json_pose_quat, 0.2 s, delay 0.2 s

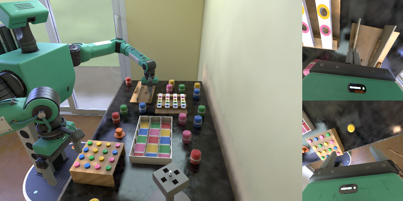R 509 -414 241, 0 0 -100, 0 -100 0, 110. L 521 410 36, 0 -1 -100, -99 -15 0, 2. Base. Camera 873 -715 684, -25 82 -51, 96 28 -4
{"right": {"position": [0.509, -0.414, 0.241], "rotation": [0.000, -1.000, 0.000, 0.001], "gripper": 0.110}, "left": {"position": [0.521, 0.410, 0.036], "rotation": [0.004, 0.757, -0.653, 0.004], "gripper": 0.002}, "base": [0.000, 0.000, 0.000]}

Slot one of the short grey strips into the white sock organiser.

{"left": {"position": [0.523, 0.406, 0.091], "gripper": 0.000}}
